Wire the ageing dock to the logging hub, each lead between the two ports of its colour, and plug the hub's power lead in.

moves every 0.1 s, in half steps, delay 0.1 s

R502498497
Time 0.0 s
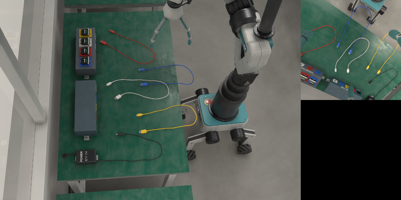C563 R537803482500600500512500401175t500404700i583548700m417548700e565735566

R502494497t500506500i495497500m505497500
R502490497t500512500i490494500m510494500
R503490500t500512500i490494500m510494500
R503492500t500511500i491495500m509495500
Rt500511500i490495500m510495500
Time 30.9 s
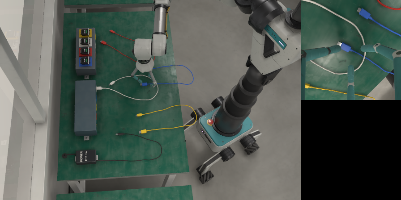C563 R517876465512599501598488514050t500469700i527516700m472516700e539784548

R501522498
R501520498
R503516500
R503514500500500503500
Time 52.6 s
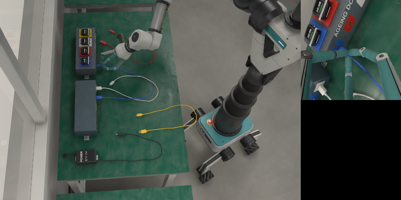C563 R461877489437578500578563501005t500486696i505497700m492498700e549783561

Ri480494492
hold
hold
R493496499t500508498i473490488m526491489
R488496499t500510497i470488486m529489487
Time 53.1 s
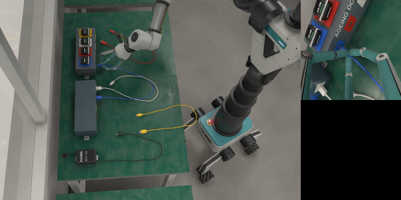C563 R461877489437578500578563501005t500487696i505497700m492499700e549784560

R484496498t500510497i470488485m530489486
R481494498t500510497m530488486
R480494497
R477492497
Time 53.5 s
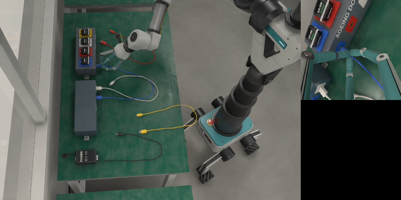C563 R459877489437578500578563501001t500491695i505500701m493501700e548784560

R475492496m530485485
R472492496
hold
hold
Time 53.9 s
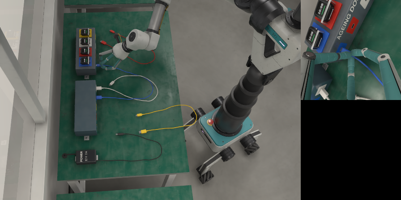C563 R458877489438578500578562501000t500495694i506502701m494504701e548784559

R490494497
R498496499
R508498499
R514500498
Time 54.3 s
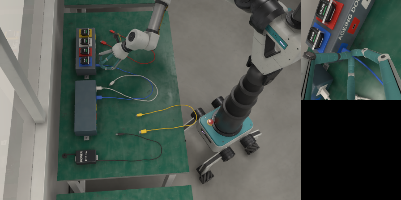C563 R458877489438578500578562501000t500495694i506501701m494503700e548784559

R514500498
R510498500499500502500i468486484
hold
R506498499
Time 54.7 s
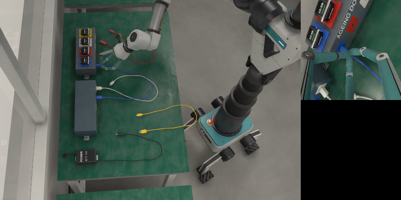C563 R459877489437578500578563500001t500492695i506497701m494499700e548784560

hold
hold
R498498499
R494496498
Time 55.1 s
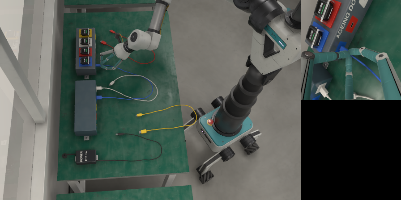C563 R459877489437577500577563500002t500492695i506496701m494498700e549784560

R488494499t500506498i470490486m528490487
R486494499t500500501i477494491m521493492
R481494498t500498502i479495492m519494493
R478492498t500499501i477493491m521492492
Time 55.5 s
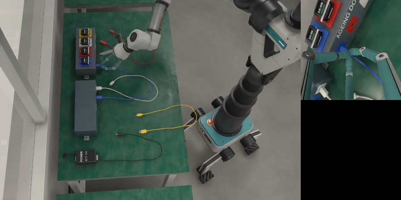C563 R459877489437578500578563500001t500492695i506498701m494500701e548784560

R477492497t500502499i476491489m523490490
R473492499t500503499i475490488m524489489
R470492500t500504499i473488487m526487488
R468492498t500504499i472486487m527486487
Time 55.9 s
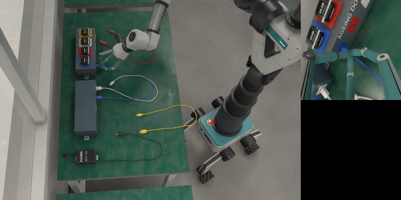C563 R458877488438578500578562500000t500494695i506502701m494503701e548784559

R470492500t500503499i470484486m528484486
R472494501t500503498i469483484m529482485
R482496501t500504498i468482483m530481484
R493498502i468482484
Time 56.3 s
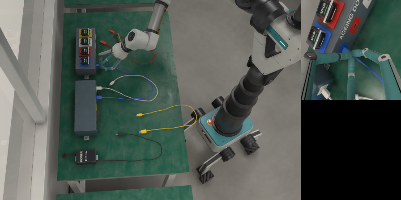C563 R458877488438579500579562500000t500497694i506503701m494505701e548784559

R506500502i468482484
R515500504
R513500503t500503499
hold
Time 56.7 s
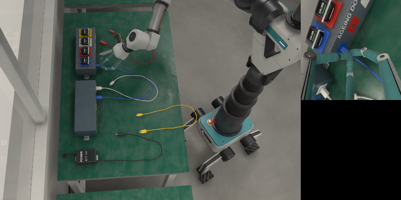C563 R459877489437578500578563500000t500496694i506499701m493500701e548784560

hold
hold
Ri469488485m531488485
R503496500t500503500i478493490m522493490
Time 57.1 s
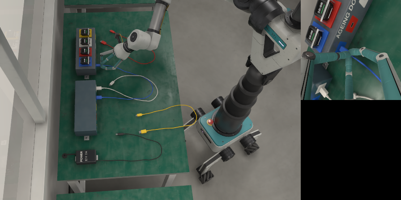C563 R459877489437578499578563500001t500494695i506497701m493498701e548784560

Rt500496503i495503496m505503496
R503494500t500491504i507510498m494509498
R503484500501500493500t500490504i509512499m492511499
R504470501500502487500t500489504i509512500m491511500
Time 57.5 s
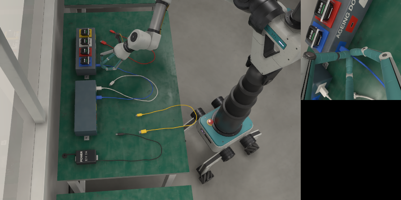C563 R460877489437578500578563500005t500492696i509502699m492503698e549784560

R505446509497506480500t500489504i504504501m496504501
R511432521494510475500t500493502i502501501m497501501
R518428542493516470500t500493500i506503501m494502501
R520432559491520463500t500491499i510505500m490505500
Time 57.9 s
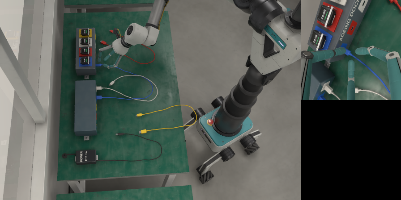C563 R461869492447585501585553495028t500478701i517510700m483510700e549777563

R517444569491522460500
R515456575489522459500
R513466578489524459500
R511476577489524459500
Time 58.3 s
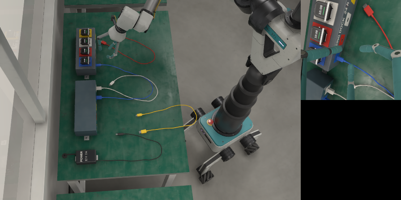C563 R464863502465593501592535484045t500471700i525514700m475515700e551772566

R509480577489524459500
R509488577489524459500
R508492582489524459500
R508496585489524459500
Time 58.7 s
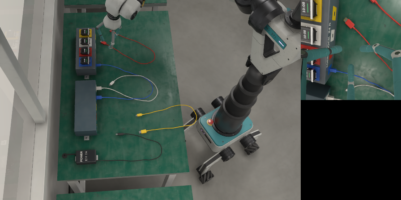C563 R467861515486599499594513470045t500471700i525514700m475515700e551768567

R507502586489524459500
R508510592489522459500
R510522601489520461500
R511534607492518468500
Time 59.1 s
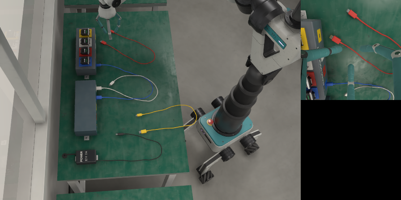C563 R469863531511599492589486457045t500471700i525514700m475515700e548770563

R513546598494512478500
R512554580e482522474
R510552553
R507544530
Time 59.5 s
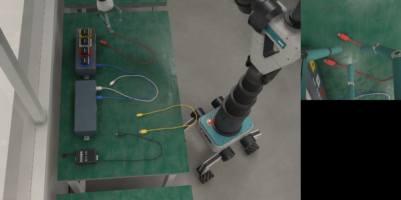C563 R470870544521597488585476453045t500471700i525514700m475515700e546773560

R505528514
hold
R504504501
hold
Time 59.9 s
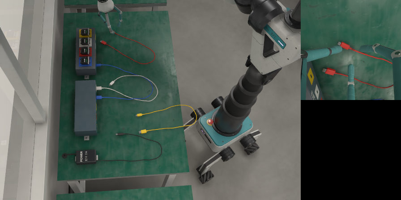C563 R471875547521597488585476453045t500471700i525514700m475515700e545774559

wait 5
R504494498
hold
hold
hold
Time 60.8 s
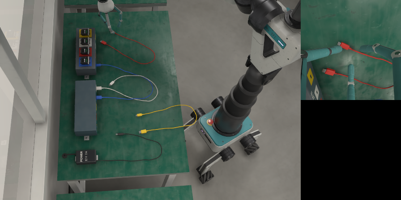C563 R471875547521597489585477453045t500471700i525514700m475515700e545774559

hold
R504502501
R504508501
R504516501
R504520501
R504520501499498502500
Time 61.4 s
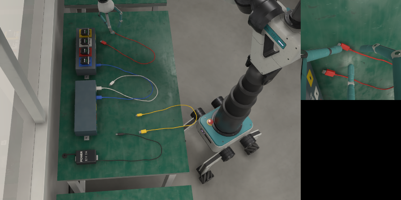C563 R471876547521597489585477453045t500471700i525514700m475515700e545775559

R504518501
R503516500
R503512500
R504510498502500501500
